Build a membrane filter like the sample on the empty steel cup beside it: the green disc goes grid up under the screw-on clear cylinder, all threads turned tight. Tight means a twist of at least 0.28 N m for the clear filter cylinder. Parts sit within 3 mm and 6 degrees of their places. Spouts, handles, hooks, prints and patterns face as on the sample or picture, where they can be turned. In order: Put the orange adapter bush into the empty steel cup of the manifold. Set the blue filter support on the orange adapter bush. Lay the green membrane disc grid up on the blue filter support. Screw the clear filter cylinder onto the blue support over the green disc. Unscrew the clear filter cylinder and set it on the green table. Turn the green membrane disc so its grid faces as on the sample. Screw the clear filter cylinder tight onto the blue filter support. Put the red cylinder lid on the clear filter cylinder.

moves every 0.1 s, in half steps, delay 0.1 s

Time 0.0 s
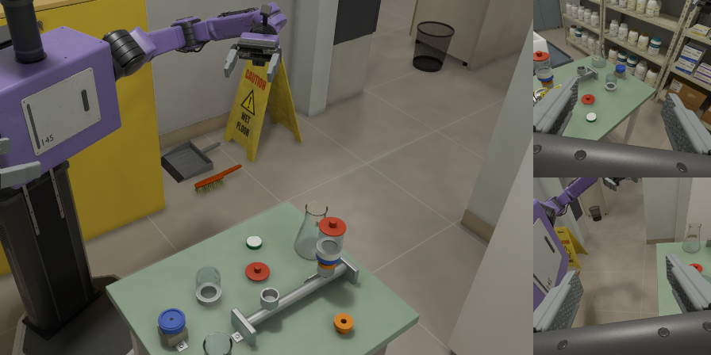C538 R398648450564525572575499434094e298683431 L496654545477524406403505525094e449673646

hold
B503500505
B511500519
B522501537
R509502499 L507504500 B532502553
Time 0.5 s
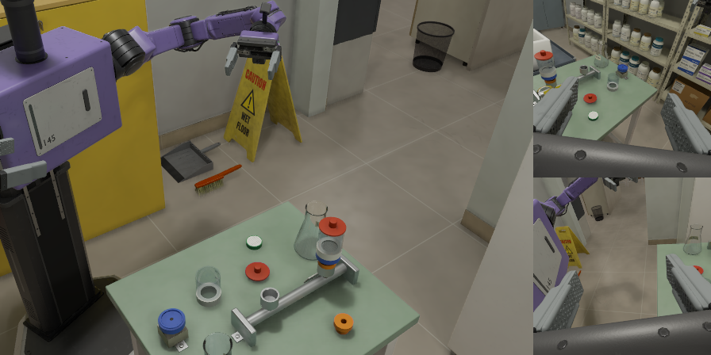C538 R409647450559525577579499439094e307683425 L500653552484524404402506518094e448673648

R513502498 B538502562
B540502564
B538502561
B532502552
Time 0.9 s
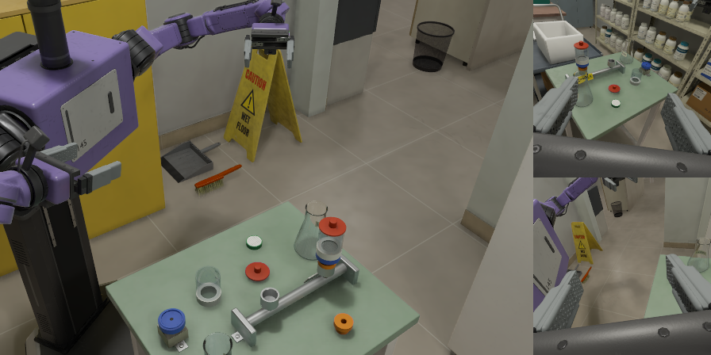C538 R438648451546525585588500453094e344683409 L511654566500524403400505502094e441673654

B523501537
B511500518
R491498499
L492496496
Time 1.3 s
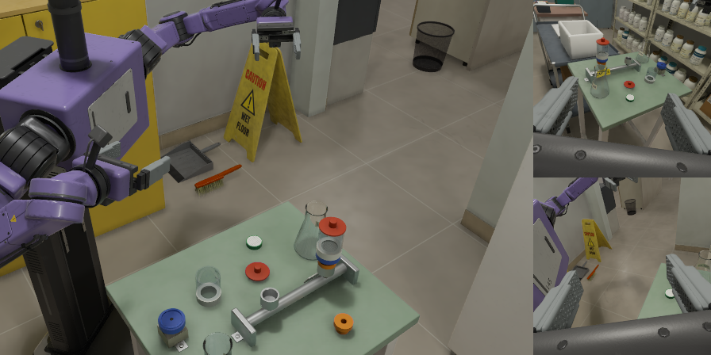C538 R449648454539525588591499459094e359683404 L514654574506524403400505495094e438673656

L495496497
hold
R506502500
hold
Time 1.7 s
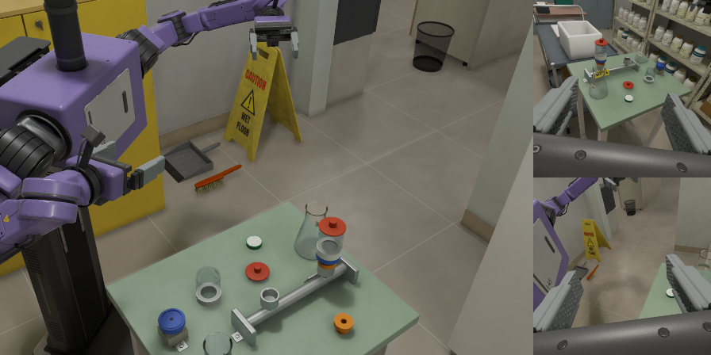C538 R449648454540525588591499459094e358683405 L514654573506524403400505495094e438673656

hold
hold
hold
hold
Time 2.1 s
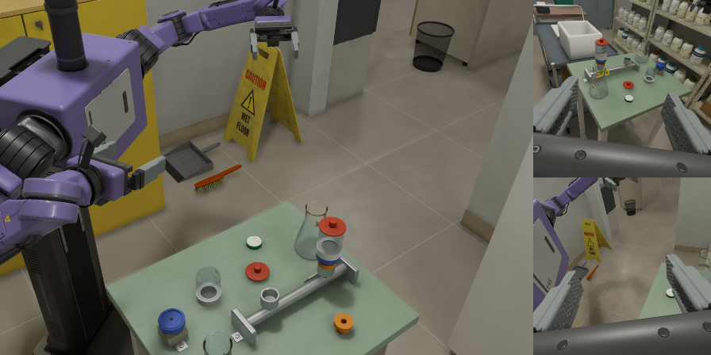C538 R449648454540525588591499459094e359683405 L513654573506524403400505495094e438673656

hold
hold
R518512496498506505469
R541528490494514508500
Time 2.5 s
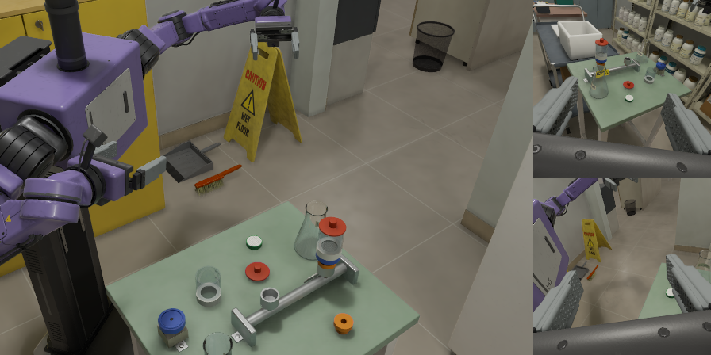C538 R450649453541526588591500458070e359683405 L513654573506524403400505495094e438673656

R570550482493524515500
R590564478490532520500
R601572474489538523500
R607576472487540523500
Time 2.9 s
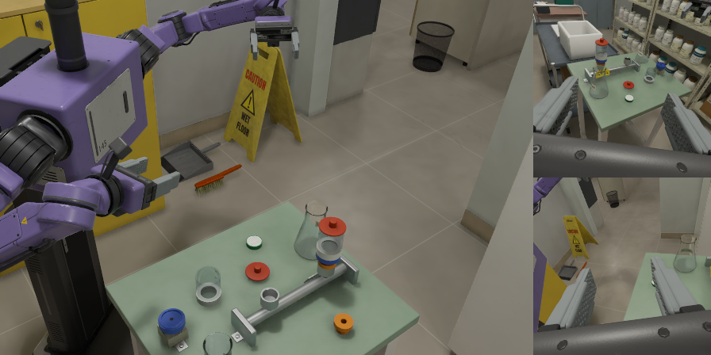C538 R465659450552536577581507442063e361677402 L513654573506524403400505495094e438673656

R609578472487540523500
R609580471488540525500
R608580470488540525500
R608580470487542523500
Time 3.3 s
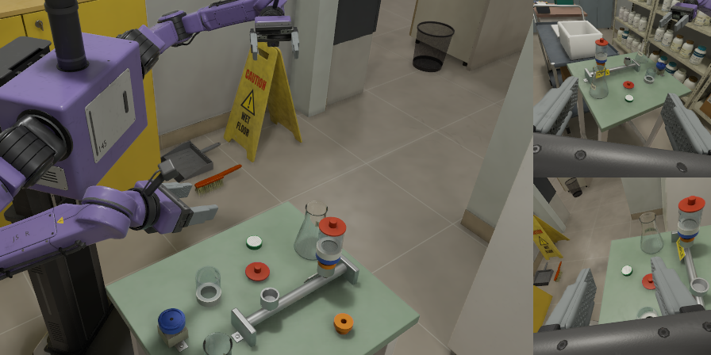C538 R482671445561548563567513427063e368667398 L513654573506524403400505495094e438673656

R606578470487542523500
R606578470487542523500
R605578468487542523500
R605578468487540523500
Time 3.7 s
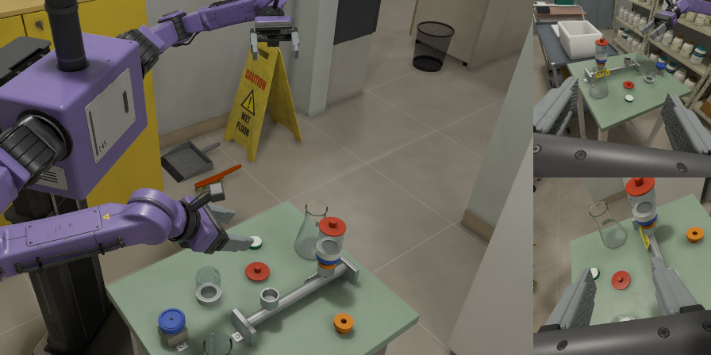C538 R500685440566561544545515412063e382653396 L513654573506524403400505495094e438673656

R604578469487540523500
R602576470487540523500e625436527
R602576470485542524500e631446538
R602576470485542524500e638456550
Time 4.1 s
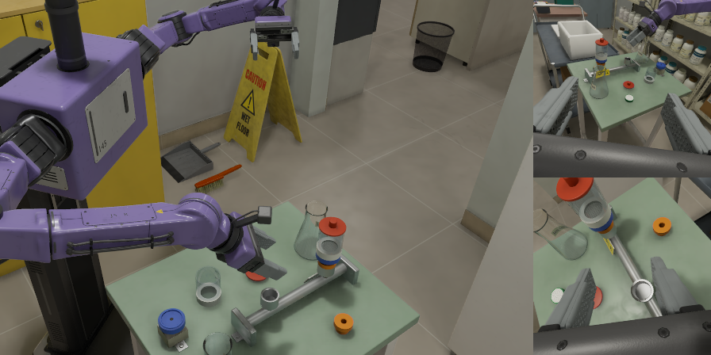C538 R517698435563573524522513403063e403642399 L513654573506524403400505495094e438673656

R602578472488542525500
R600578470487540523500
R594578472487540523500
R586576475486538522500
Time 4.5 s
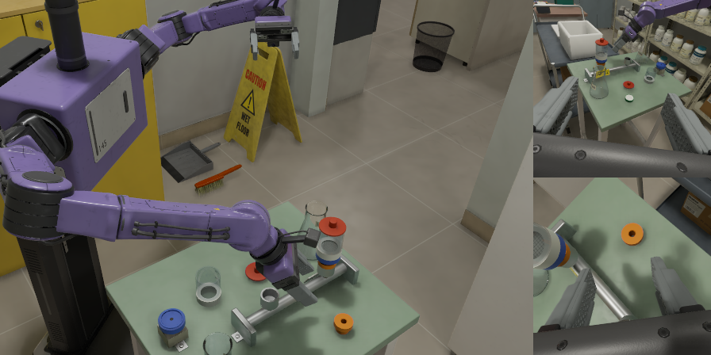C538 R534711430555584504497507400063e426639410 L514654573506524403400505495094e438673656

R568568481489532518500
R547554488492524513500
R525532494
R509514497497508503500
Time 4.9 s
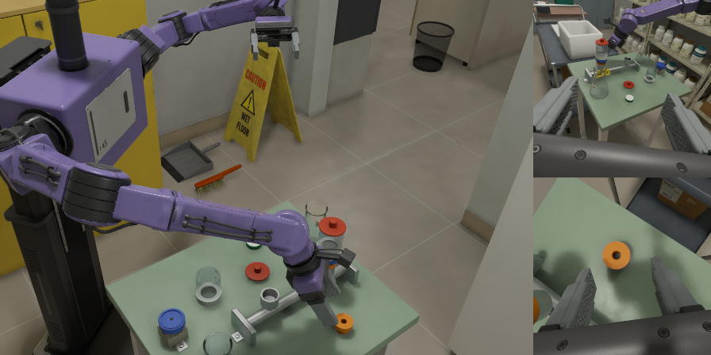C538 R544722427546588491481500402063e440643421 L514654573506524403400505495094e438673656

hold
hold
hold
hold
R511514502
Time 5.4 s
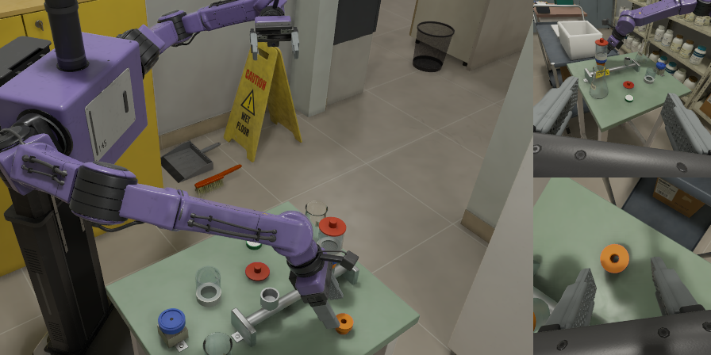C538 R544722427546588490480500402063e441644422 L513654573506524403400505495094e438673656

R522526507
R529546509
R530556509500498500500
R522554503
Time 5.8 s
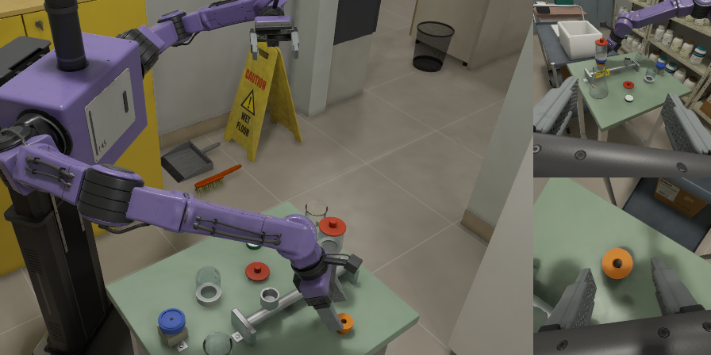C538 R548727428546588490480500402063e445649425 L513654573506524403400505495094e438673656

R515542499
R506524498
hold
hold
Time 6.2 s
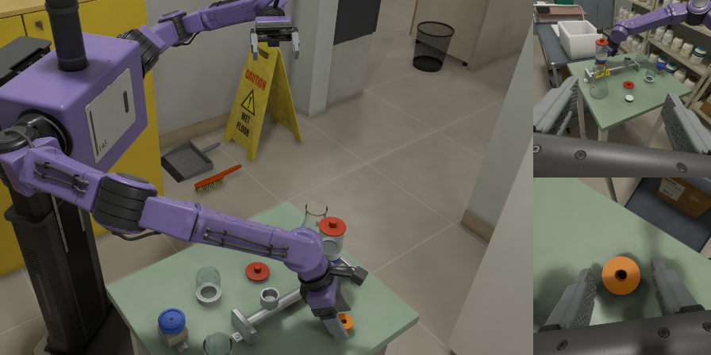C538 R550734428546588491481500402063e447654427 L514654573506524403400505495094e438673656

R500500500500500500462
hold
hold
hold
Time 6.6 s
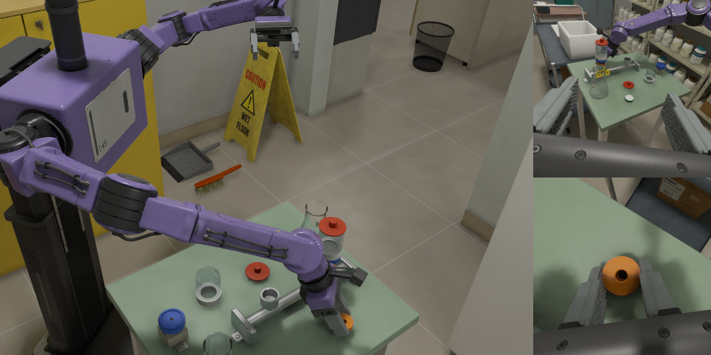C538 R550734428546588491481500402038e447654427 L514654573506524403400505495094e438673656

R500496500
R498480501
R490462501
R469440502
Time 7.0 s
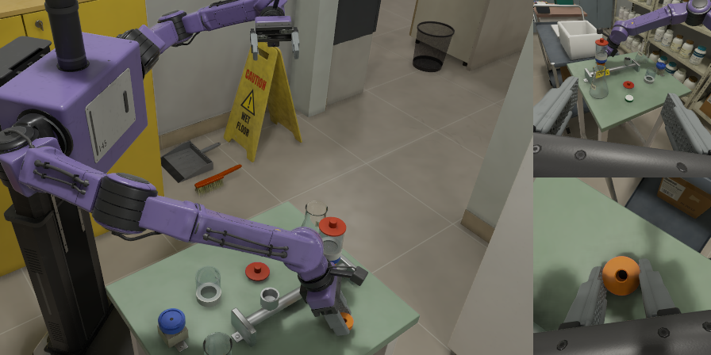C538 R550731428546588491481500402038e447652426 L514654573506524403400505495094e438673656

R444428504
R420420506
R406422509
R402430510
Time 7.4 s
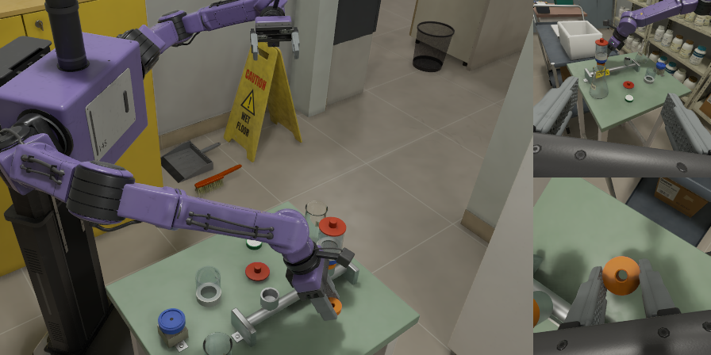C538 R536717429547588491481500402038e436639419 L513654573506524403400505495094e438673656

R408438510e421438466
R426452506e435452476
R444466504
R467482503
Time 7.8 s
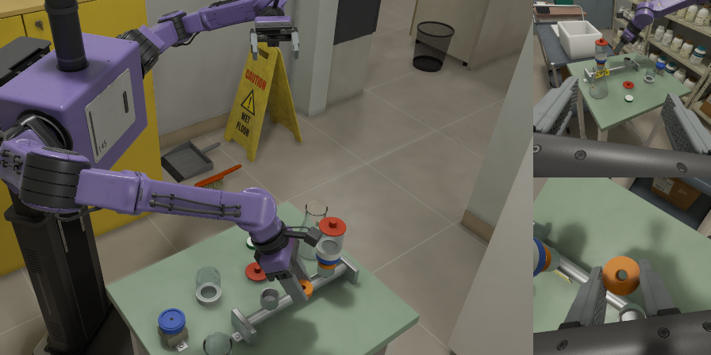C538 R524709430546588491481500402038e424630413 L513654573506524403400505495094e438673656

hold
hold
hold
R486500503
R469504508
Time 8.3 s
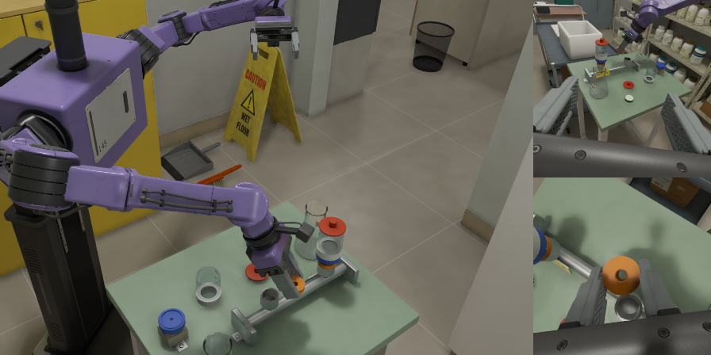C538 R523708431546588491481500402038e423629413 L514654573506524403400505495094e438673656

R449508513
R442514516
R448520514
R463528508
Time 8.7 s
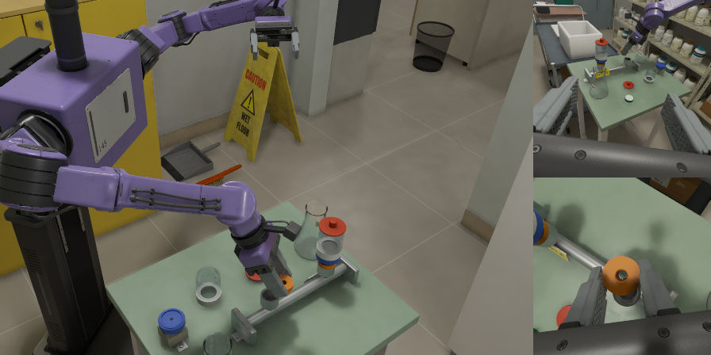C538 R515710433546588491481500402038e417628410 L513654573506524403400505495094e438673656

R480530505
R492532503
R498536501
R500538500
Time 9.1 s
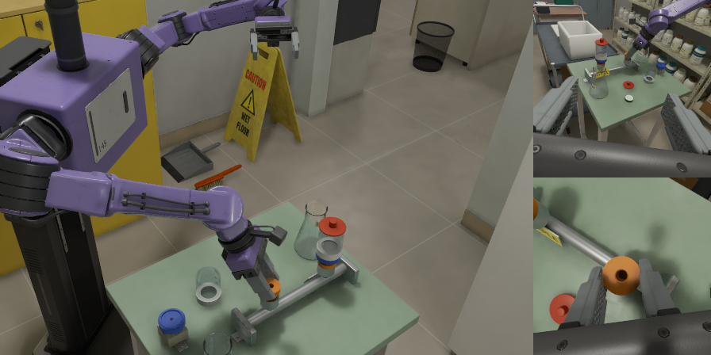C538 R511715434546588491481500402038e417629409 L514654573506524403400505495094e438673656

R502546499
R502552499
R502546499
hold
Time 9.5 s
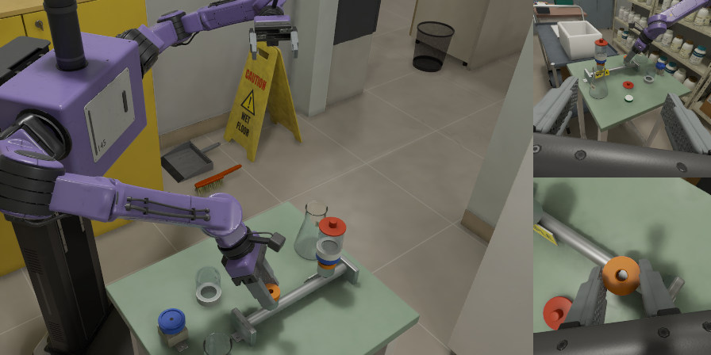C538 R512718434548587490481499402038e419631409 L512653574506524403400506495094e438673656

hold
hold
hold
hold
R502552499
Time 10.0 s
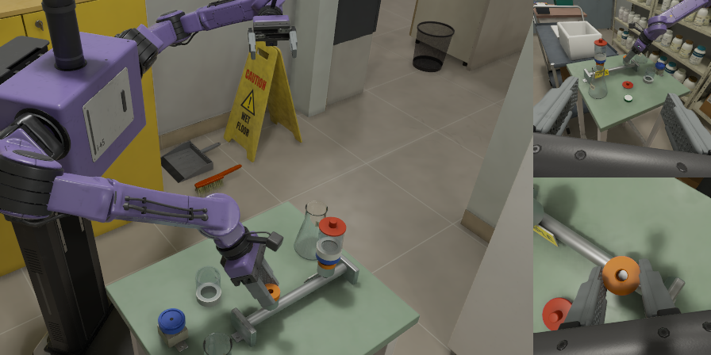C538 R512718434549587490481499402038e418631409 L512653574506524403400506495094e438673656

R502556499
R509506497501500502500 L511504494
hold
hold
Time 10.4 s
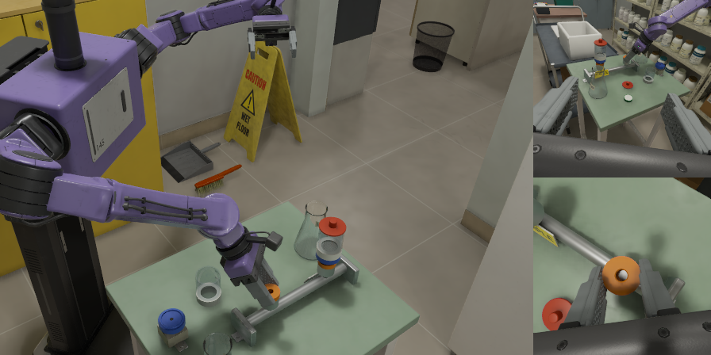C538 R512718434549587490481499402038e418631409 L513654574506524403400505495094e438673656

R508506497
hold
R508508497
R508524497501500502500
R510552499504500505500
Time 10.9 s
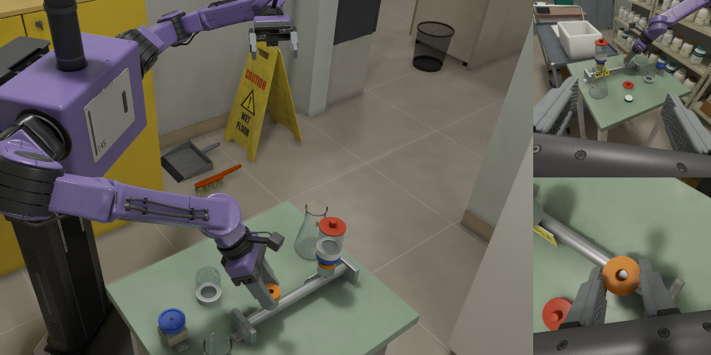C538 R512718434549587490481499402038e418631409 L513653573506524403400505495094e438673656

R510564499
hold
L519508494
R514512493501500502500
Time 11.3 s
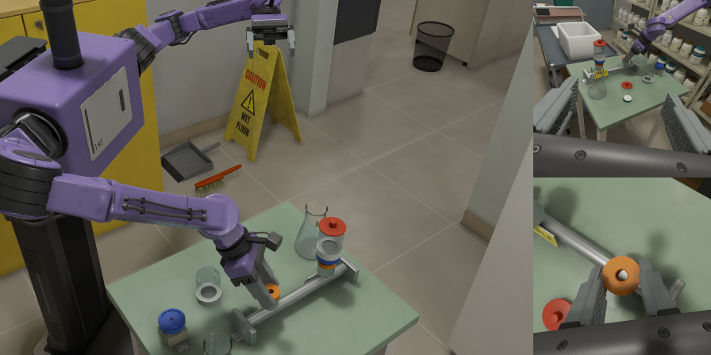C538 R512718434551586490481499402038e419632409 L511653574506524403400506495094e438673656

hold
L513502494
hold
hold
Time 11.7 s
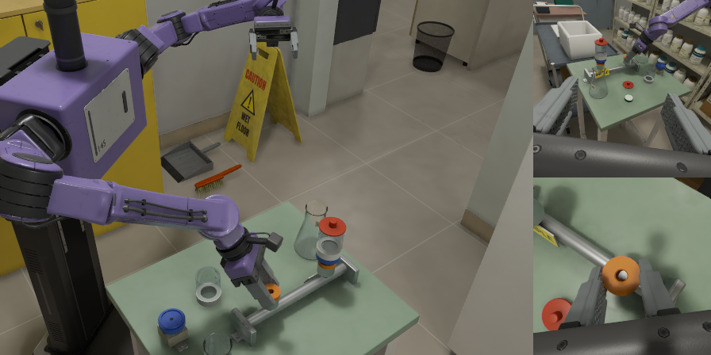C538 R512718434550586490482499402038e418631409 L512653574506524403400505495094e438673656

R513510495 L509504497
R511508494
R509508495
R509506495
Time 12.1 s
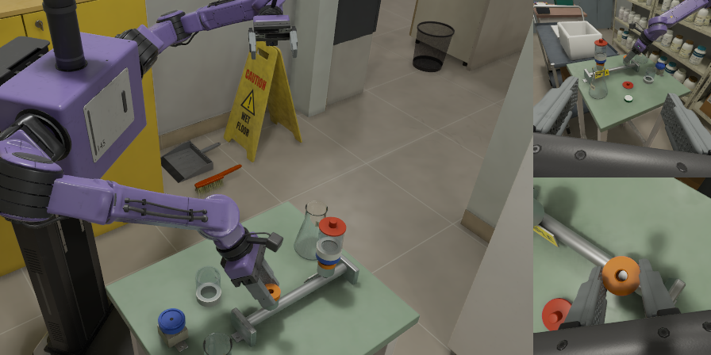C538 R512718434550586490482499402038e418631409 L513653574506524403400505495094e438673656

R507506496 L505502496
R505504496
hold
hold
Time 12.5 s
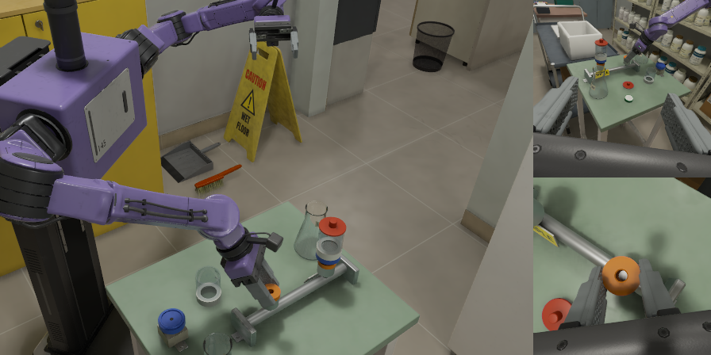C538 R512718434550586490482500402038e417631409 L513653573506524403400505495094e438673656

R505502496500500500514
hold
hold
hold
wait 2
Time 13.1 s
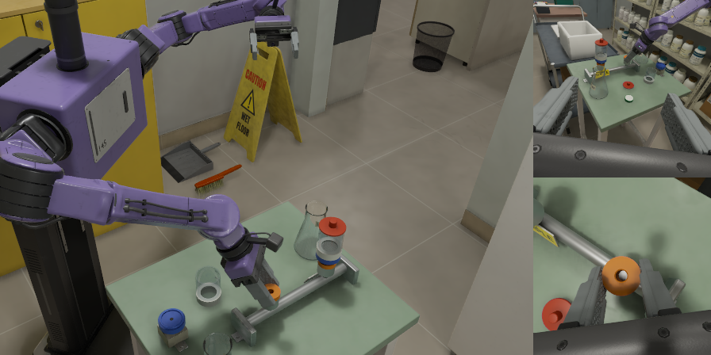C538 R512718433550586490482500402052e417631409 L513653573506524403400505495094e438673656

R498498501
R492480503
R484462501500502500522
R456450494502510506500
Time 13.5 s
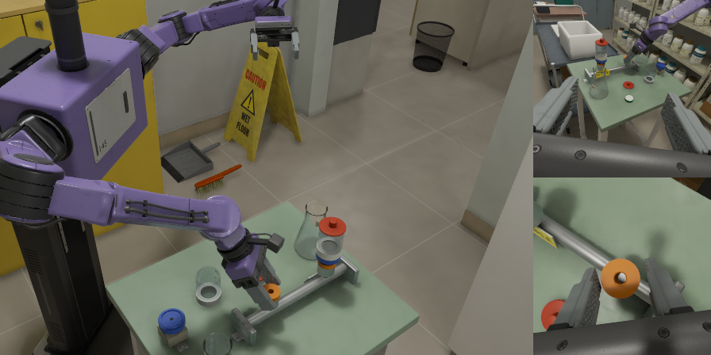C538 R511716433550586490481499402074e416630408 L513654573506524403400505495094e439673656

R421454485505520513500
R390472476506528519500
R372490472507532521500
R363506469507534521500
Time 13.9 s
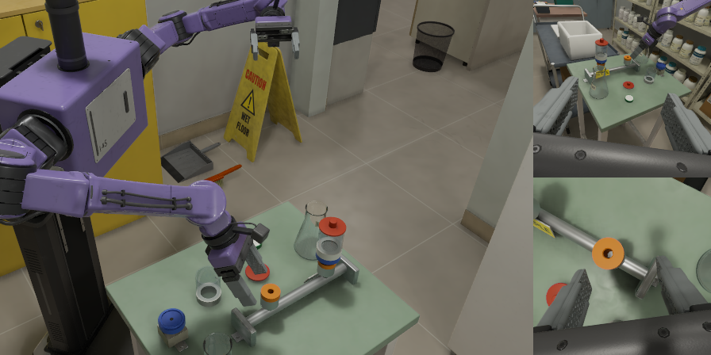C538 R496710430541590487468500405074e403628405 L513654573506524403400505495094e439673656

R362512467507534521500
R367514469509532520500e397532478
R376514472509530520500e399552477
R402512480508522516500e413622466
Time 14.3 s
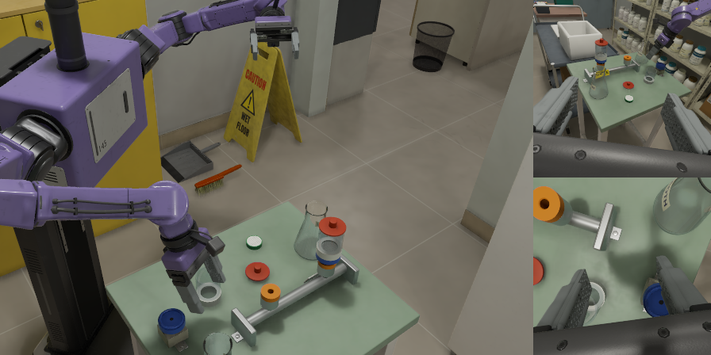C538 R473712424528595485451501413074e384634401 L513654573506524403400505495094e438673656

R428510487506516513500e428682468
R455508492505512509500
hold
hold
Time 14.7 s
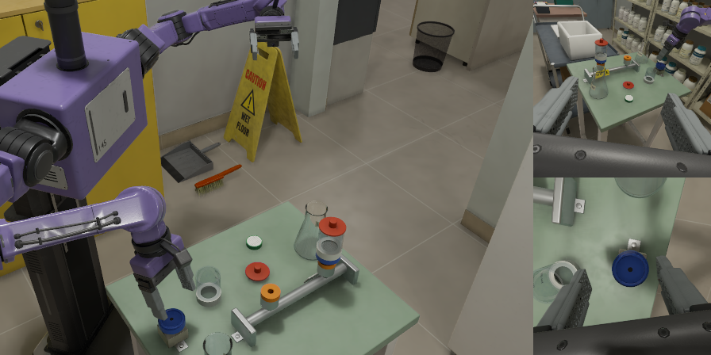C538 R464713422522597487444501417074e375659396 L513653573506524403400505495094e438673656

hold
R498500501498500501500
hold
L499500498
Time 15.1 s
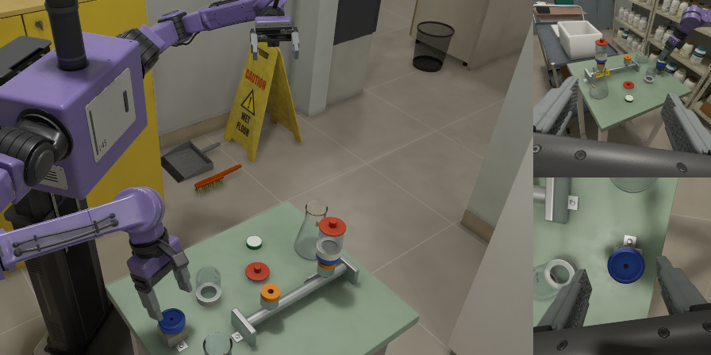C538 R463713423521597486444500417074e375660396 L513654573506524403400505495094e438673656

hold
R500504500
R498520501
R498540501
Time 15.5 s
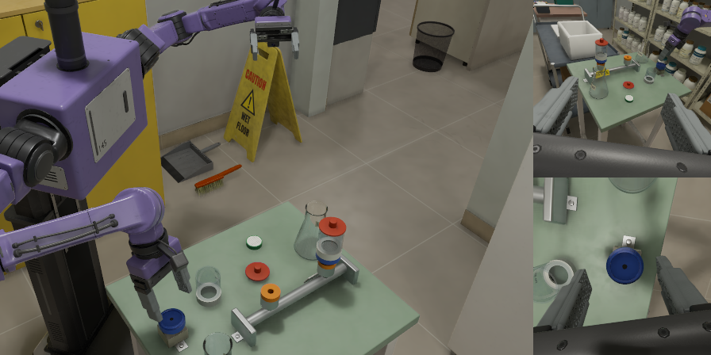C538 R463714422521597485444500417074e375660396 L513654573506524403400505495094e438673656

R497560499
R497566497
R497560499500498500500e502504499
R498544501e502502499 Le501504497
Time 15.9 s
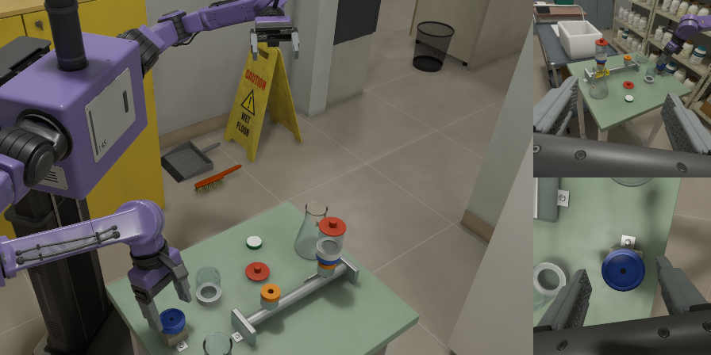C538 R463723422521597486444500417074e375661396 L513654573506524403400505495094e438673656

R498524501e502502499
R500510500e500498500
Re498500501
R500500500500500500465
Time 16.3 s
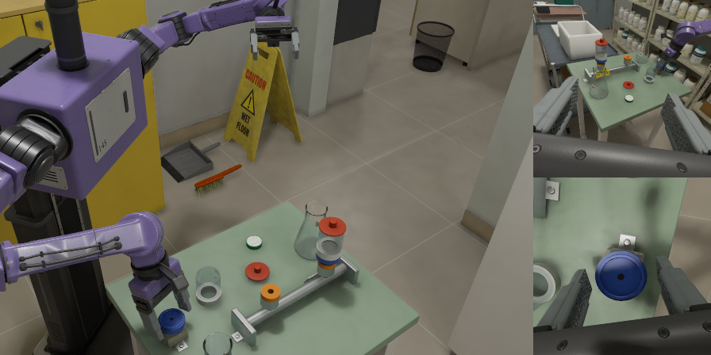C538 R462728422521597486445500417074e375661396 L513654573506524403400505495094e439673656

hold
hold
hold
R500494500
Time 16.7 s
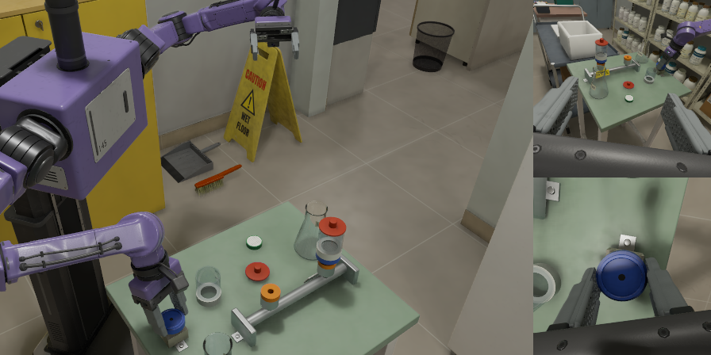C538 R463727422521597486445500417052e375661396 L513654573506524403400505495094e439673656

R500476500
R507452502
R523428505500496500500e518460496
R546416510500490500500e549414500
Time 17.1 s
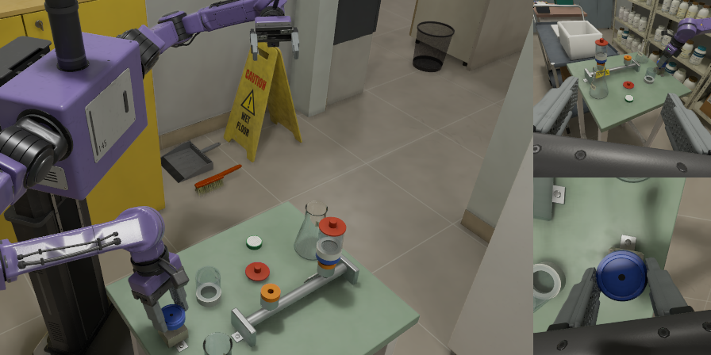C538 R463721422521597485445499417052e376658396 L513654573506524403400505495094e439673656

R580420517500486500500e578386507
R604432526500484500500
R620444531500482500500
R627450533501482497500
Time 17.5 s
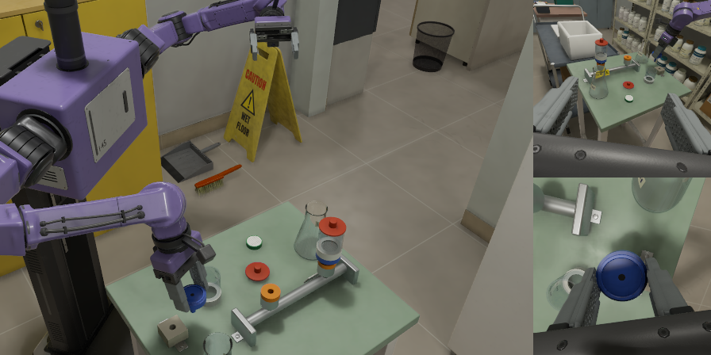C538 R481708426521597487454499411052e392639399 L514654573506524403400505495094e439673656

R627452531501482497500
R624456530501482497500
R622466528501482497500
R610480526501484497500
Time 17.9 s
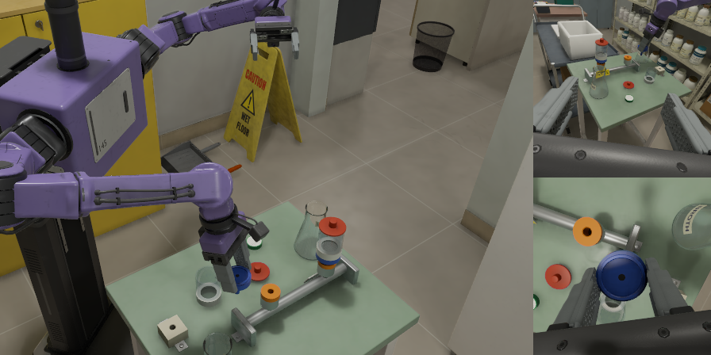C538 R502701432523597490463500407052e411630406 L513654573506524403400505495094e439673656

R582502518501488497500
R552516510499492498500
R524518502
hold
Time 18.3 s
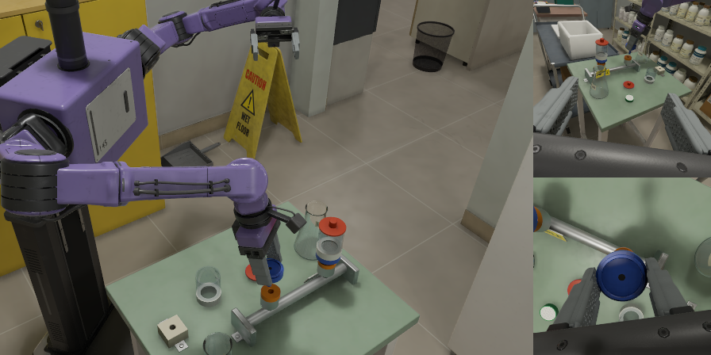C538 R511702434524597491467500405052e421630411 L514654573506524403400505495094e438673656

hold
hold
hold
R500506500
R499512498
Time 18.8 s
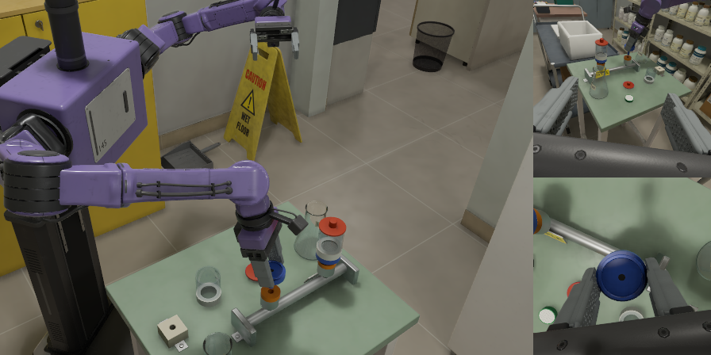C538 R512703434524597491467500405052e421631411 L513654573506524403400505495094e439673656

R499520498
R500524500
R500528500
R500530500
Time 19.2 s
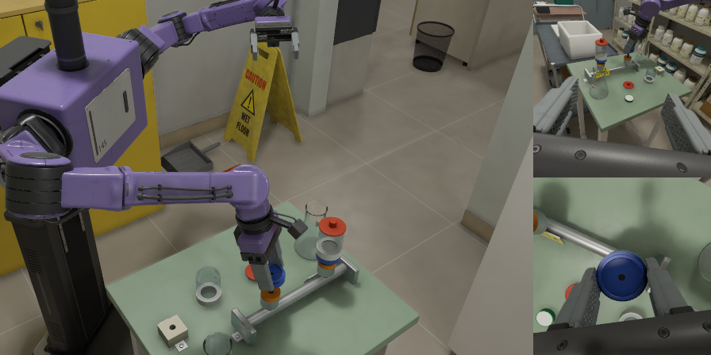C538 R512706434524597491467500405052e422632411 L513654573506524403400505495094e439673656

R500534500
R499546498
R501556497
R502564499
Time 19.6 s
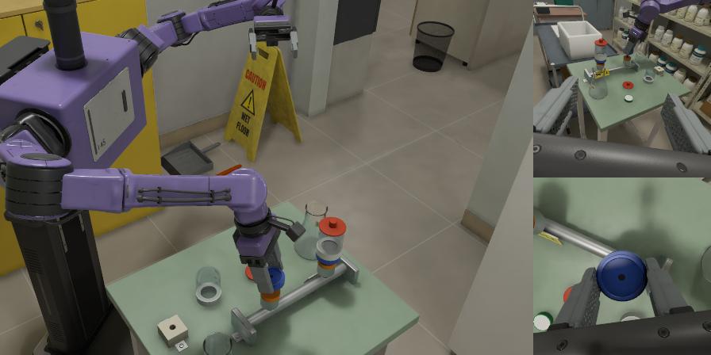C538 R511708434526596490467499405052e422633410 L512653574506524403400506495094e439673656

R501558497 L507502496
R501546497
hold
hold
